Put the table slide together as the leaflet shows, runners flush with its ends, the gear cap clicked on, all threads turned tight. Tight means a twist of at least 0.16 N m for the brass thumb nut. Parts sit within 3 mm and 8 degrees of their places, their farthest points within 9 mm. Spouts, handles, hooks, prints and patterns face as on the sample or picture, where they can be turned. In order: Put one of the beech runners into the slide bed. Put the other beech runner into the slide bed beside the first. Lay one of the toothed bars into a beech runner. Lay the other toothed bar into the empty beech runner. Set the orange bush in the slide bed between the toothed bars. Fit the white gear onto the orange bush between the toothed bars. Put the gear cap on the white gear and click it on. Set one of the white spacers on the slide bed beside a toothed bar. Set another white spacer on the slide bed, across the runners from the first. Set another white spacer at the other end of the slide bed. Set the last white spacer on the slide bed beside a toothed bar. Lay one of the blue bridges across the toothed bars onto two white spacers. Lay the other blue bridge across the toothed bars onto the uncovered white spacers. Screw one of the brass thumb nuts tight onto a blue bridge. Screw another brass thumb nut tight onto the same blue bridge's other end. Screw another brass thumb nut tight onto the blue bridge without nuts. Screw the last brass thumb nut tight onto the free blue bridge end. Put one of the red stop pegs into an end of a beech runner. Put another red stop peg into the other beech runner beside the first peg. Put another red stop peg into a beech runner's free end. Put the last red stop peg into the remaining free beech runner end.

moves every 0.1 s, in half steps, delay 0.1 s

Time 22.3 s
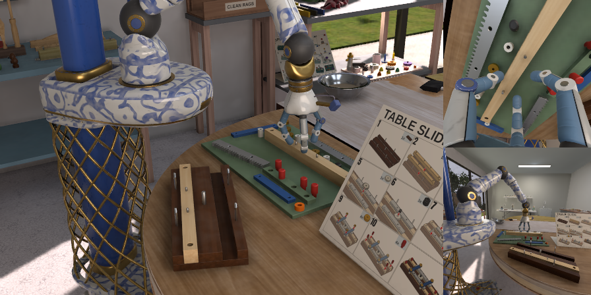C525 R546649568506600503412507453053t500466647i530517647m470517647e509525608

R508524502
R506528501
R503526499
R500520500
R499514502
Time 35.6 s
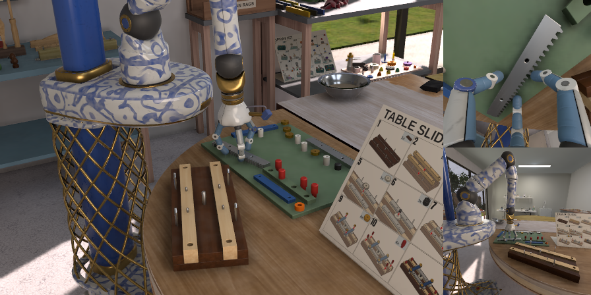C525 R504661582506600504423507436054t500465646i530517646m470517647e488518577

hold
Rm499501500
Rt500507503
Rt500508502
Rt500510501
Rt500514498
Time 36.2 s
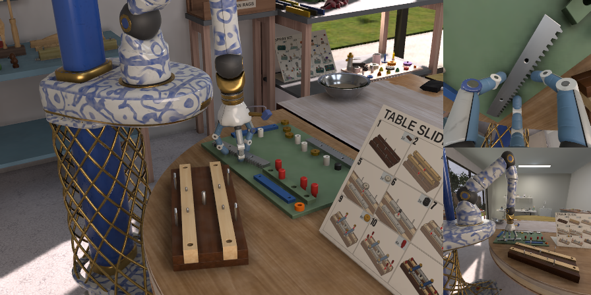C525 R504661582506600505423507436049t500472649i530518646m470518646e488518577

Rt500513498
Rt500512499
Rt500511499
Rt500513498
Rt500513497i500496500m500496500
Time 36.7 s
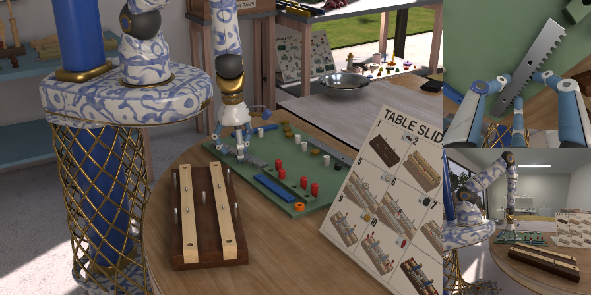C525 R504661582506600505423507436047t500480650i530522647m469522647e488518577

hold
Ri499494500m501494500
hold
hold
R500490500
R500476496
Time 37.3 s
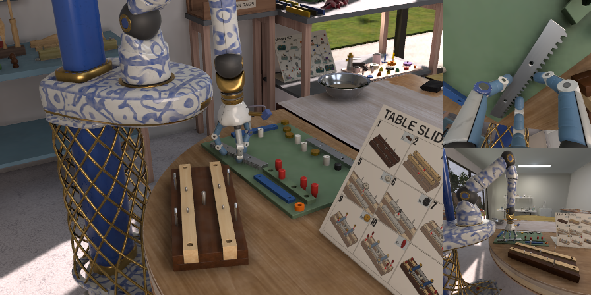C525 R504661582506600505423508436047t500482650i530523647m469523647e488518577

R500450487499502502500
R500428473499506502500
R504420448500512500500
R499428421500516500500
R497448400500520500500
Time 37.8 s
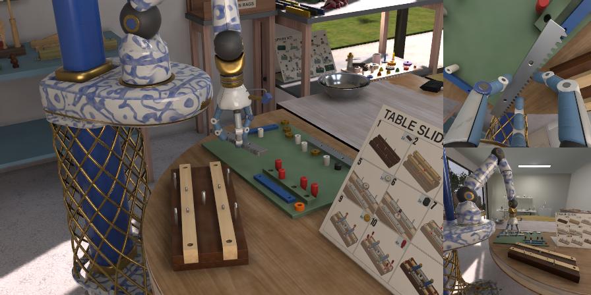C525 R504645574507600505420508441047t500481650i530523647m469523647e488508598

R496462393499524502500
R493472389499526502500
R489476387499526502500
R485478387500526500500
R482476388498526499500
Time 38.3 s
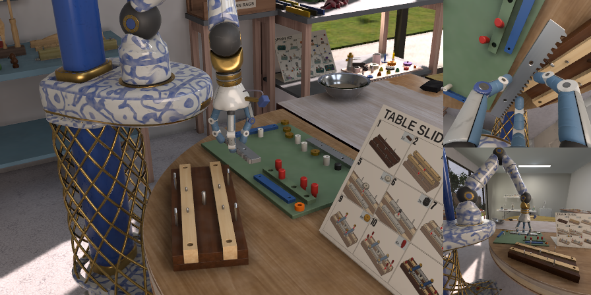C525 R502636546507600504409507460047t500481650i530523647m469523647e488509594

R477476390498528499500
R474478391498528499500
R471498394498528499500
R470522404500528500500
R476552432499520502500
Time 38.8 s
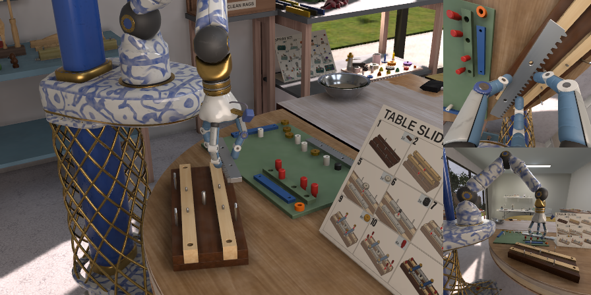C525 R495633518508600502402508483047t500481650i530523647m469523647e489517581

R486570462497512501500
R494562486
R497540496498502499500
R499518502
hold
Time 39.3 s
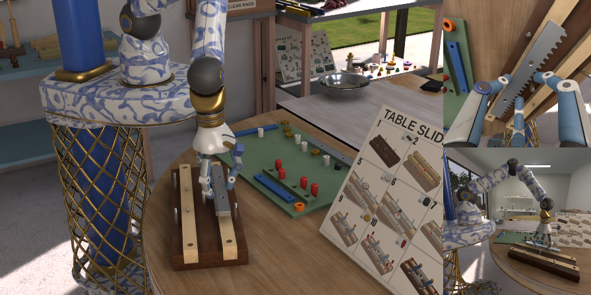C525 R492646510507600501401507491047t500481650i530523647m469523647e492528569

hold
hold
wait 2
R501502503
R501504503499500497500
R500506500
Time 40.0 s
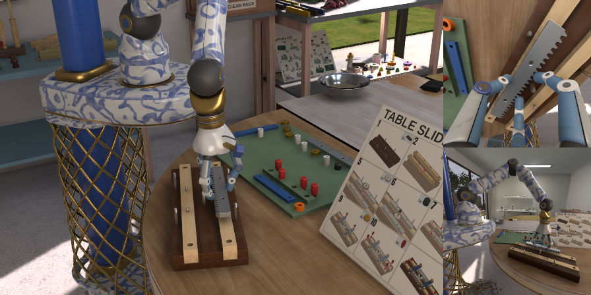C525 R492647510507600501401507491047t500481650i530523647m469523647e492528569

R498506499
R500506500
R500508500
R500508500
R500508500
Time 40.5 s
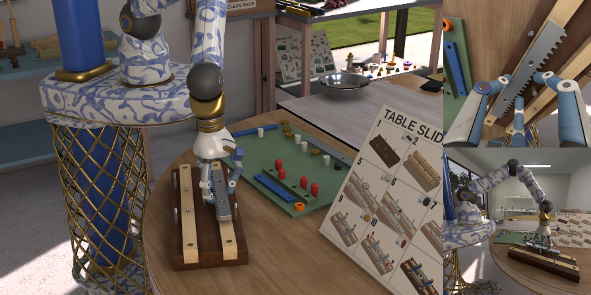C525 R492649510508600500401508491047t500482650i530523647m469523647e491529568

R500508500
R502506501
R502504501
hold
hold
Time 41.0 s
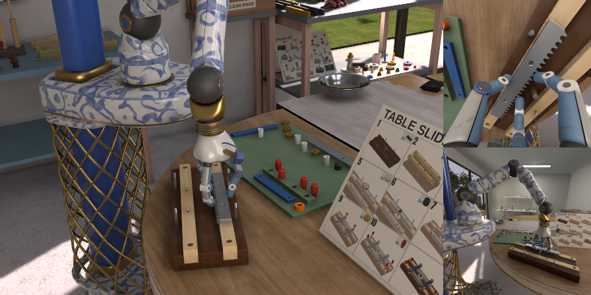C525 R492651510508600500401508491047t500482650i530523647m470523647e492530567

R500498500t500508498i499496500m501496500
R500496500t500503499i500498500m500498500
R500496500t500499500i501500500m499500500
Ri501500500m499500500
Rt500498499i502501500m498501500
R500496500t500498499i503501500m497501500
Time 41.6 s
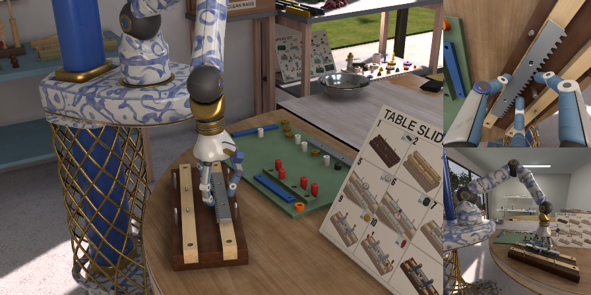C525 R492650510508600500401508491050t500480651i531525647m469525647e492530567

R500490500t500494499i507502500m493502500
R500484500t500487497i511502499m488502499
R499480502t500480497i514503499m486503499
R499478502t500478497i516505499m485505499
R500484500t500483499i513505500m488505500
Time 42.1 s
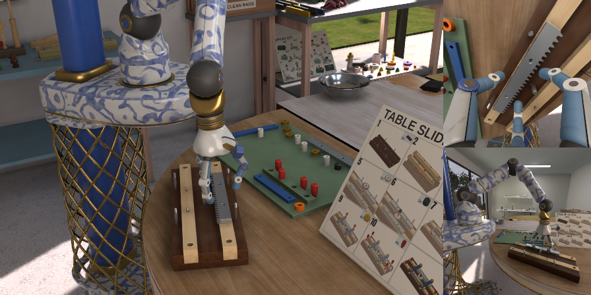C525 R492646510508600500401508491083t500460647i546528647m454528647e491527569

Ri507503500m493502500
Ri501500500m499500500
Rt500499500i498498500m502498500
Ri496497500m503498500
Ri496497500m504497500
Ri496497500m504497500
